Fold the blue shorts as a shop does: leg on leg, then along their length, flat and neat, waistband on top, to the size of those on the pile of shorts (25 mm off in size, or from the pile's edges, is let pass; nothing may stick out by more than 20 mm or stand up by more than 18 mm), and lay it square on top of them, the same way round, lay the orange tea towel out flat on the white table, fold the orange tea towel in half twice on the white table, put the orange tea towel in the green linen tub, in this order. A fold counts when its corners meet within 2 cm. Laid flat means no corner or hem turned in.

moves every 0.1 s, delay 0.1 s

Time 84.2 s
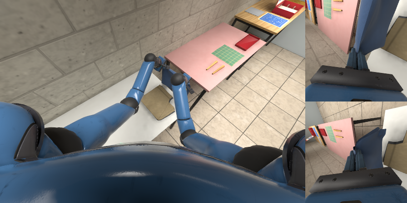C562 R563655375551571548448570451007e546644274 L526655414551572548448570450008e468624312 E505562

R511500511503504497500 L516499516504504496500
R510500509503503497500 L515499514504504497500
R508499507503503497500 L512498510503503498500
R506498504502502498500 L509498507502502498500
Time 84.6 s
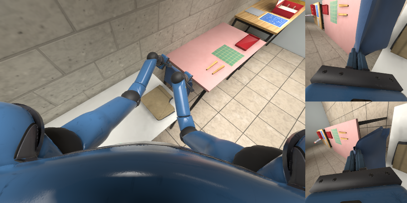C562 R567655380557566548449575457007e547643277 L533655421558566548449575457007e470616318 E505562

R503499502501501499500 L505498504
R501499500
hold
L499499499
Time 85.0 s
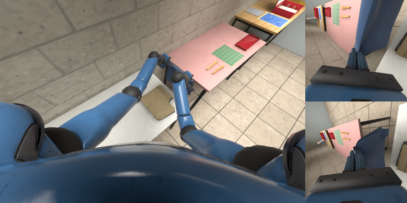C562 R569655381560564548450576460007e546642278 L535655423560565548450576459007e472613321 E505562

hold
hold
hold
hold
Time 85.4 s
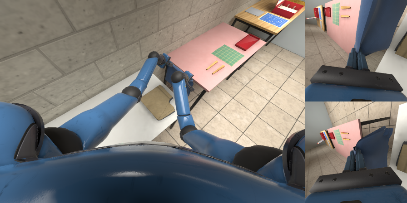C562 R569655381560564548450576460007e547642278 L535655423560565548450576459007e472613321 E505562

hold
R500499498 L500498499
hold
hold
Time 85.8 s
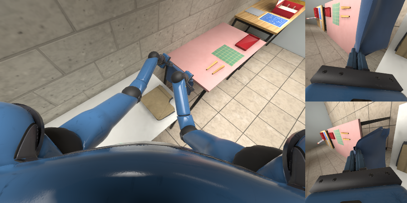C562 R569655381560564548450576460007e547643278 L535655423560565548450576459007e472613321 E505562

hold
hold
hold
hold
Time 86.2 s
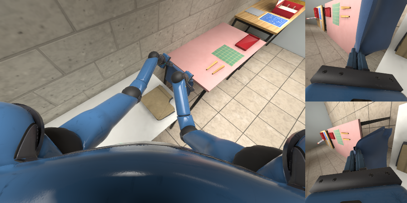C562 R569655381560564548450576460007e547643278 L535655423560565548450576459007e472613321 E505562

hold
hold
hold
hold
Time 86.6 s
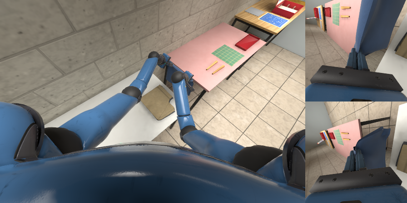C562 R569655381560564548450576460007e547643278 L535655423560565548450576459007e472613321 E505562

hold
hold
hold
hold
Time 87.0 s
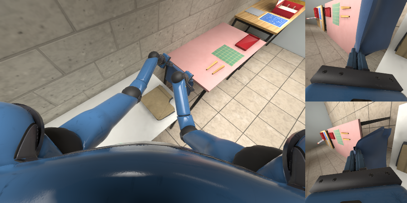C562 R569655381560564548450576460007e547643278 L535655423560565548450576459007e472613321 E505562

hold
hold
hold
hold
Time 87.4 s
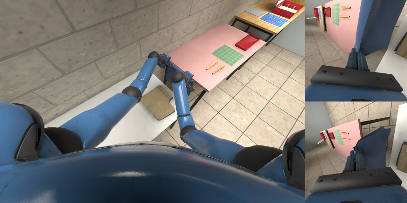C562 R569655381560564548450576460007e547643278 L535655423560565548450576459007e472613321 E505562

hold
hold
hold
hold
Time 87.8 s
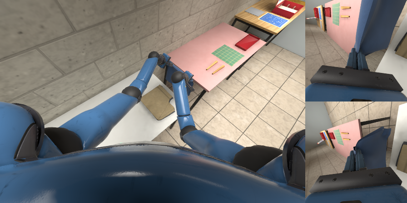C562 R569655381560564548450576460007e547643278 L535655423560565548450576459007e472613321 E505562

hold
hold
R500501499 L500501499
R500508499e500509499 L500508499e500510499
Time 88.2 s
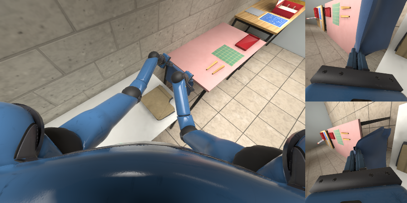C562 R569655381560564548450576460007e547643278 L535655423560565548450576459007e472613321 E505562

R500516499e500518500 L500516499e500519499
R500522499e500522499 L499522500e500523500
R500525500e500522498 L500525501e500521500
R500524500e500521499 L500524500e500521500
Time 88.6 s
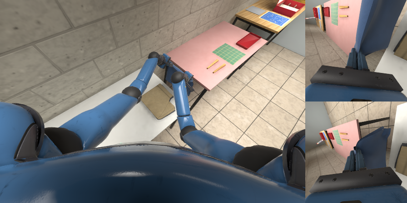C562 R569656381560564548450576460007e547643278 L535656423560565548450576459007e472613321 E505562

R500519499e500520500 L500519500e500521499
R500518499e500520500 L499518499e500521499
R500519499e500520500 L499518499e500521499
R500514499e500520501 L499514500e500521499
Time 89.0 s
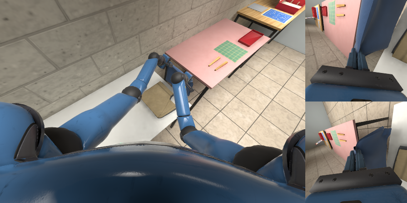C562 R569657381560564548450576460007e547643278 L536657423560565548450576459007e472613321 E505562

R500506499e500514501 L500506500e500515499
hold
hold
hold
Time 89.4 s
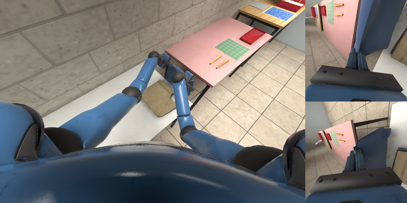C562 R569655381560564548450576460007e547643278 L535655423560565548450576459007e472613320 E505562

R500500499
hold
hold
R498505499 L498505499
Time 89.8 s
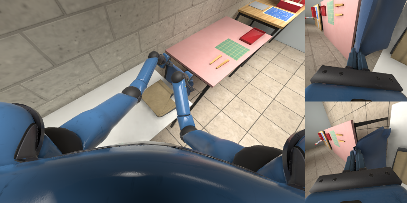C562 R569655381560564548450576460007e547643278 L536655423560565548450576459007e472613321 E505562

R497510497 L496510498501500500500
R495511495 L494512496
R493509494 L493510494
R491506492501500499500 L490506492501500499500
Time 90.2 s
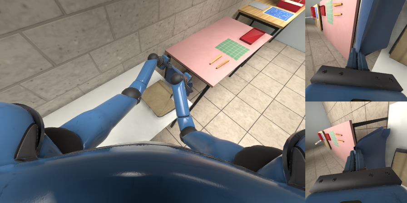C562 R568659380560564548450576460007e546643276 L534659422560564548450576460007e471615319 E505562

R488504490 L488503491
R486502488 L486502489
R485500487 L485500488501500499500
R485500487501501499500 L484501487
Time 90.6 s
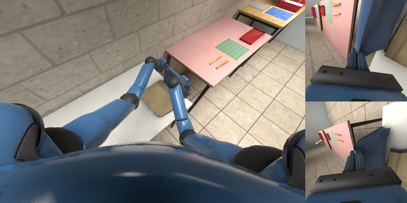C562 R563661376560564549450577460007e545645273 L529661418560564548451577460007e467622315 E505562

R485501488 L485501488
R486501488 L486501489501500499500
R486501489500500499500 L486501489
R486501489 L486501489
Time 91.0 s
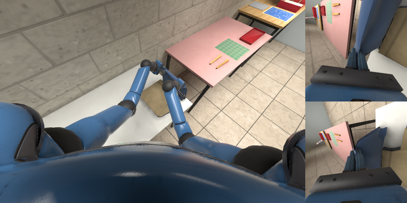C562 R556661371561563549451578461007e544646269 L523661413561563549451578461007e463629308 E505562

R487501488501500499500 L486500489
R487501488 L486501489501500499500
R487502489 L487502489
R487503489501500499500 L487503489502501499500
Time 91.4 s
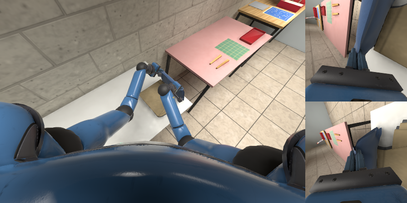C562 R550662366561562549452579462007e543647266 L516662408561562549452579461007e459633303 E505562

R488505490501500498500 L487504490
R488507490501500498500 L487506491501500498500
R488508490502500498500 L488508491502500498500
R490508491 L490509491502500498500
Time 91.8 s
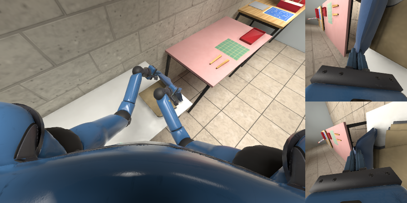C562 R544665362562560550454580462007e543647263 L511664404563560550453580463007e456637297 E505562

R491508492501501499500 L491508492
R493507494 L493506494501500499500
R495505495501500499500 L494505496
R497502497 L497503498
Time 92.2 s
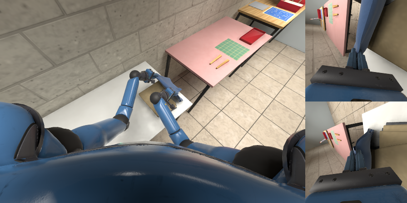C562 R540668359564558551455582464007e542648261 L507668401564558551455582464007e453640293 E505562

hold
hold
hold
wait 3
R496501496 L495500497
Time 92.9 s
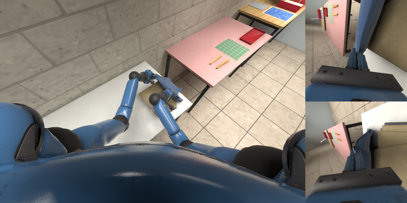C562 R540669358564557552455582465007e542648260 L506669400564557551455582464007e453641292 E505562

R492503493 L491502493501500499500
R489505490500500499500 L488505490
R488506489 L487506489501499499500
R487508489501500499500 L487507490501499499500
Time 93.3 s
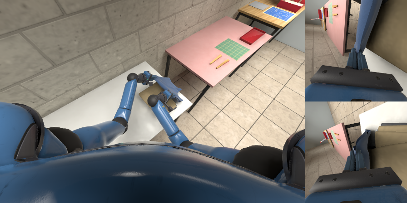C562 R537670356564557552456582464007e542648259 L503670398564557551456582465007e451642289 E505562

R488509490501500499500 L487509491502500499500
R489511491501500499500 L488511491
R490513491501501498500 L489513491501500498500
R490514491 L490514491501500498500
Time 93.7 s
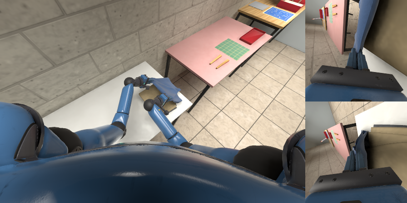C562 R531675352565555553457583465007e541648257 L497675394565555553457584466007e449644283 E505562

R489514491501500499500 L490514492501500499500
R489513491 L489513492501500499500
R490513491501500499500 L489513491501500499500
R490513491501500499500 L489513491501500499500
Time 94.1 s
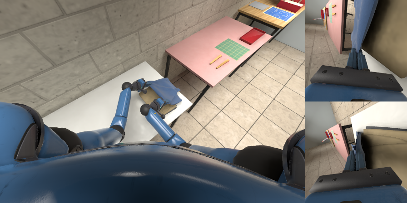C562 R527681348566553553459585467007e540648256 L493681390566553553459585467007e447646279 E505562

R489512491501500499500 L488513491501500499500
R488512491501500499500 L488512491502500499500
R489513491 L489512491
R489512491500500499500 L489512491501500499500
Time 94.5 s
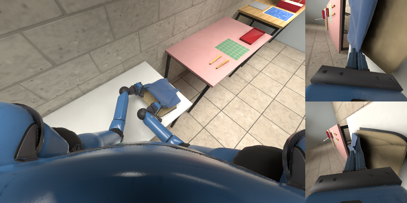C562 R522687344567551554460586468007e539648256 L488687386567551554460586468007e446647275 E505562

R489512491 L489512491
R489511491 L489511491
R490510492 L490509492
R492507493 L492507494
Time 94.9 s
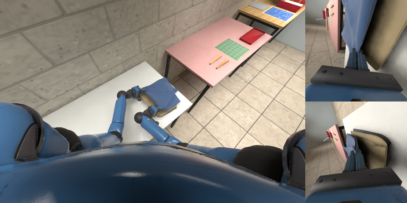C562 R517692340568550554461587468007e536647257 L483692382567550554461587469007e445648272 E505562

R495505495 L494506495
R497503497 L497503497
hold
hold
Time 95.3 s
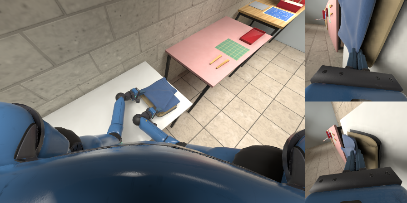C562 R514695338568550554461586468007e535647257 L480695380567550554461587469007e444648270 E505562

hold
hold
R501499499
R502499499501501500500 L503500500 B500500502
R504500499 L506500501500501500500 B500500505
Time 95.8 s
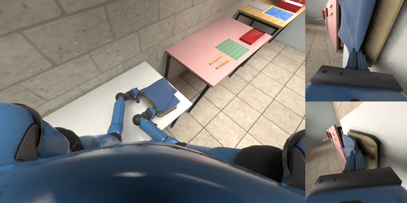C562 R514695338568550554461586468007e535647257 L480695380567550554461587469007e444648270 E505562

R506500499500502500500 L508499501 B500500508
R508499499 L510499501500502500500 B500500510
R509499498500502500500 L513499501500503500500 B500501512
R511500497500503500500 L515499501500503500500 B500501514
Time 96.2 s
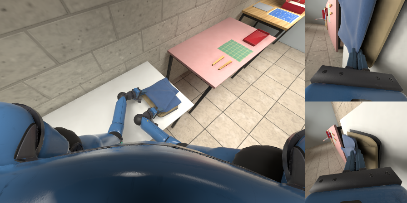C562 R517695338569550552460586469007e536647256 L485695381569550553460587470007e445648272 E505562

R513500497500504500500 L517499501500503499500 B499500516
R514499497500504500500 L519500501500504499500 B499500518
R515499496500504500500 L521499501501504500500 B500501520
R516499496500504499500 L522499501501504500500 B500501521
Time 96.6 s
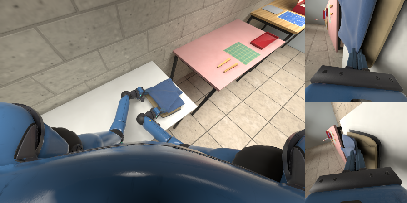C562 R523695337571551548458586471007e539648255 L493695381572550549459587472007e447647275 E505562

R516500496500504499500 L522500500500504500500 B499500521
R516500495500505500500 L523500500500504500500 B499500522
R517499495501505500500 L524498499500504500500 B500501523
R517499495501505500500 L524498499500505500500 B500501523
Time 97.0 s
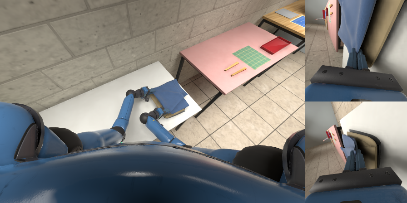C562 R531695335575550543457586474007e542649253 L503695382575550544457587475007e449646279 E505562

R516500494500504500500 L523500499500505500500 B500500523
R516500494500504500500 L522500499500504500500 B499500522
R516500494500504500500 L522499498500504500500 B499501521
R515499494500504499500 L520499497501504500500 B500501520
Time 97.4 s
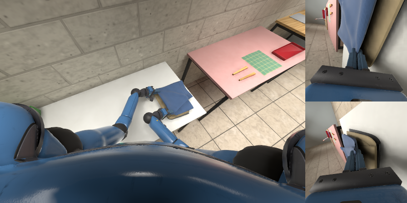C562 R538695332577551539455586477007e545649251 L514695381577550539456587477007e452645282 E505562

R513499494500504499500 L518499497501503500500 B500500519
R511500495500504500500 L517500498500503500500 B500500518
R511500496500503500500 L515499498500503500500 B500500515
R509499496500503500500 L513499498500503500500 B500500513
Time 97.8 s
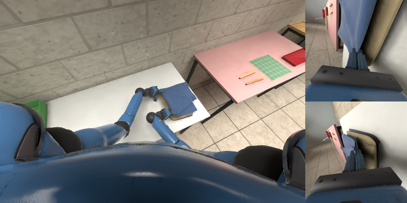C562 R544695330579550534454586480007e547650249 L522695380579550535454587480007e455643285 E505562

R508499496 L511500498500502500500 B499500511
R506499497500502500500 L508499498 B499501509
R504500498 L505499499500501500500 B500501506
L503499500 B500500504
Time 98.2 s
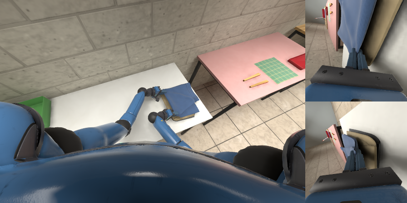C562 R547695329580551532453586481007e548650249 L527695379580550533454587481007e456643287 E505562

R500500499
L500500500
hold
R500499500
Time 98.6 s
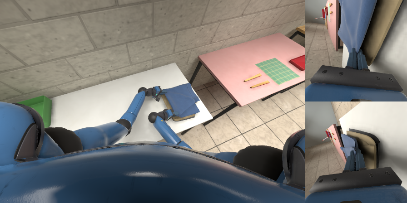C562 R547695329580551532453586481007e548650248 L527695379580550532454587481007e456642287 E505562

hold
hold
hold
R497503498 L497503498
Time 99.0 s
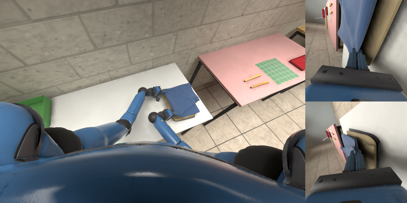C562 R547695329580550532453586481007e548650248 L527695379580550532454587481007e457642287 E505562

R494505496 L495505497
R493506496 L493506496500501500500
R493506496 L493506496
R492506496500501500500 L493507496
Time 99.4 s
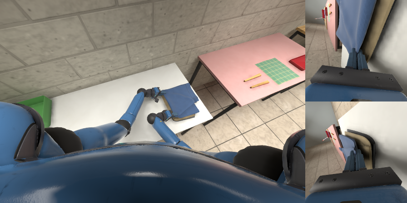C562 R545697327580550532453586481007e547650249 L525697378581550532453587481007e456643287 E505562

R493506496 L494506497
R496504498 L496504498
R498502499500500500500
L499503499500501501500
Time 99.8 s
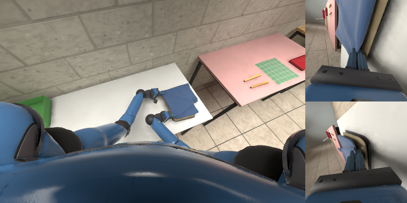C562 R543699327581550531453587482007e546649250 L523699377581549532454587482007e455643286 E505562

hold
hold
R498498499499500501504 L497500498499500501504
R497495499499500502512 L496498498499500502512
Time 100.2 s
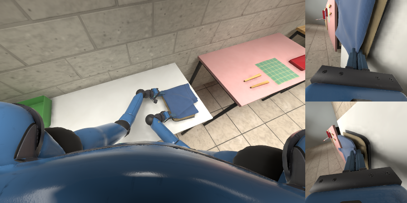C562 R543699327581550531454587482007e546649250 L523699377581549531454587482007e455643287 E505562

R495495498499500502500 L494497498499500503500
R494496497498500502500 L493497497499500503500
R491497496499500502500 L490499495499500502500
R489499496499500502500 L489501495499500502500
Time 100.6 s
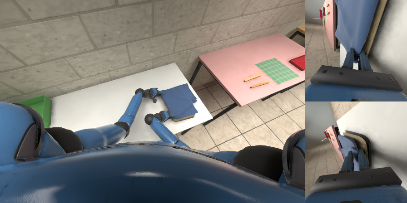C562 R540697326579553530451585480019e546650250 L521697376579553530451585481019e454644285 E505562

R489499496499500502500 L488500496499500503500
R489499496499500503500 L488500496499500503500
R488499496499500503500 L488499496499500503500
R488499496499500503500 L488498495499500503500
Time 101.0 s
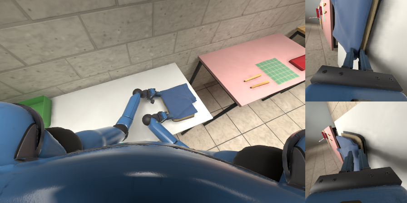C562 R535697323577556530448583479019e545649250 L516698374577556530448583480019e452645281 E505562

R488498495499500504500 L488499495499500504500
R489498496499500504500 L489498496498500504500
R491497497498500504500 L492496497498500504500
R493496498498500504500 L494497497499500504500
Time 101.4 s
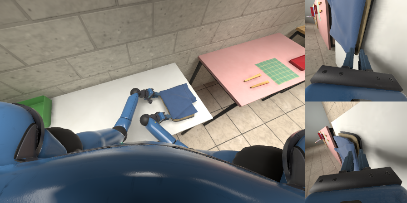C562 R530696322574561529443579478019e544649251 L510697372574561529443579478019e451646279 E505562

R495496498498500505500 L496496498498500504500
R496494498498500505500 L496494498498500505500
R497492498498500506500 L497491498498500506500
R498491498498500506500 L497490499497500506500
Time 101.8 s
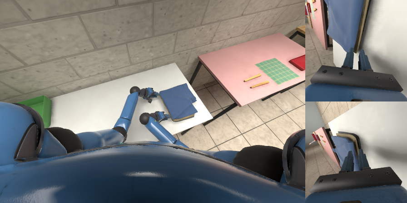C562 R528694321569567527438574475019e545649250 L508694371569567527438574476019e451646278 E505562

R498490499497500505500 L498489500498500506500
R498490500498501505500 L498490499498500505500
R499491500499501504500 L498492499498500504500
R500494499499500502500 L499494500499500503500
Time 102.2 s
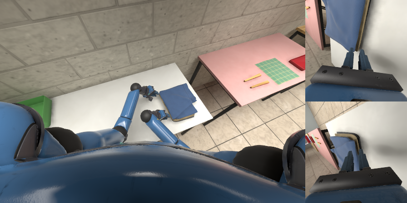C562 R527690321563574524431568474019e546649250 L507690371563573525432568473019e451646278 E505562

R500497499499500501500 L500496500
R500499500
hold
hold
hold
